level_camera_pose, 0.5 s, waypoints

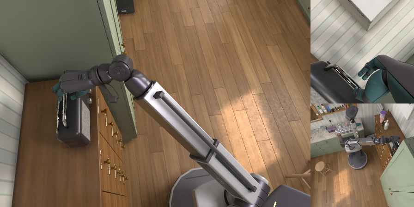R -299 663 329, -56 83 -4, -81 -55 -21, 28, tips 15 26 122, 23 69 123, 6 69 123, -9 31 78, -18 32 70. Camera 2205, 1 91 42, 100 -1 0
R425666332444583496419445479028t500500500i500500500m500500500r500500500l500500500

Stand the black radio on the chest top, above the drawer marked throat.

R421672331444583497420444479028t500501500m501499500r500500499l501500500
